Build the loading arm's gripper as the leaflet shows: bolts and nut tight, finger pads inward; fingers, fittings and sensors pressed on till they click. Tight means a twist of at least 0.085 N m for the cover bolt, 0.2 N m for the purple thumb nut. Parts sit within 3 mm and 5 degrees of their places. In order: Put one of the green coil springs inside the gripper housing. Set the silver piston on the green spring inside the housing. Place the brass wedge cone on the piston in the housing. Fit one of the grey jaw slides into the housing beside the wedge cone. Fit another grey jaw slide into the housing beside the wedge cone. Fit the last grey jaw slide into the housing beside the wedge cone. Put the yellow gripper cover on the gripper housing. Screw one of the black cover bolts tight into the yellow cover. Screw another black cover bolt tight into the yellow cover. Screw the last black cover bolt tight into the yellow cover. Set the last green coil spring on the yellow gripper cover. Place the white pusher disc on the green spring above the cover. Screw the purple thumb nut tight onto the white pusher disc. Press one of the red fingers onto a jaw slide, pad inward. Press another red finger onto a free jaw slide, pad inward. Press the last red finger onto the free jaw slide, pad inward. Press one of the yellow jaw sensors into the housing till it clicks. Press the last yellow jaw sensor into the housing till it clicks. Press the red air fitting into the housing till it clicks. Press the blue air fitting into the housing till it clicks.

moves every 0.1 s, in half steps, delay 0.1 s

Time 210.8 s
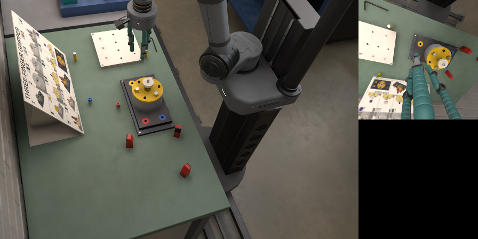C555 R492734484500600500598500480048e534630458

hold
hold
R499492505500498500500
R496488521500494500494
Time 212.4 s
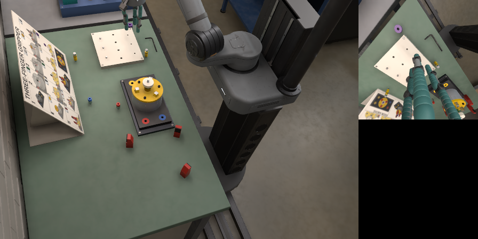C555 R480759549501600499591499541042e508654514

R478550610502470503500
R480548594502474503500
R486544558502484503500
R493538523
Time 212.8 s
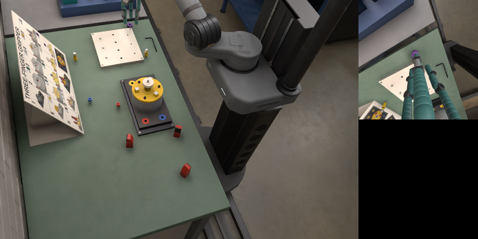C555 R476770571501600499581500559042e504667531

R495522503
R498506501503500501500
hold
hold
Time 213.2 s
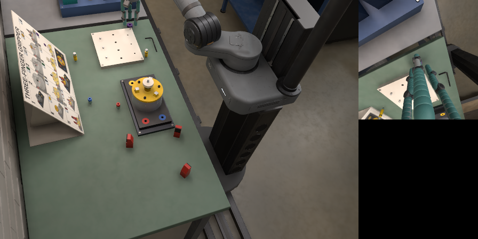C555 R475774572500600500580500560042e504670531

hold
R499500498
hold
hold
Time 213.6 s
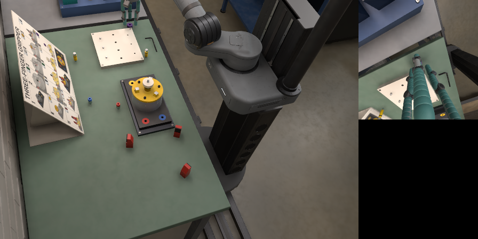C555 R475774572500600500580500560042e504669531

R498510497
R497518495
R497522495
R499520498
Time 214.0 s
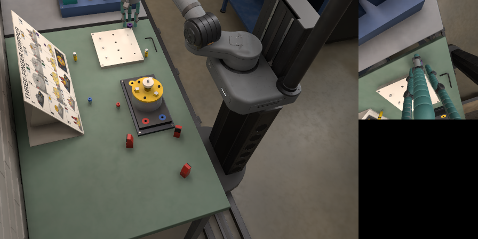C555 R475776572500600500580500560042e503671531

R502514499
R500506500500500500475
hold
hold
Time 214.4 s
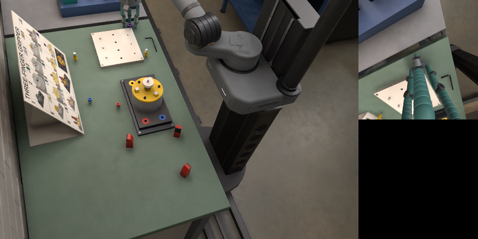C555 R475779571500600500580500560041e503672532

hold
hold
hold
hold
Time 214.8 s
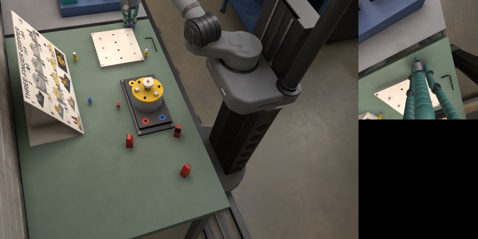C555 R475779571500600500580500560026e503672532

hold
R500496500
R500484500
R501468495500496500500
R507452477500480500500
